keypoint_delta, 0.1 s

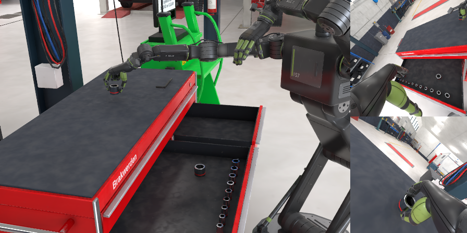R -297 586 1758, -26 97 2, -96 -26 8, 36, tips 15 20 124, 24 70 125, 6 70 125, -10 40 60, -21 40 55. L 260 386 1465, 0 100 0, 87 0 50, 96, tips 15 12 123, 21 -106 124, 4 -106 125, -13 -107 122, -28 -104 102. Camera 1606, -1 38 92, 100 3 0

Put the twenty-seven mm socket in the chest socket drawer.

R501496500484496501514504498t501521495i499492499m500491497r500501497l500501498 L500500500500500500500500500
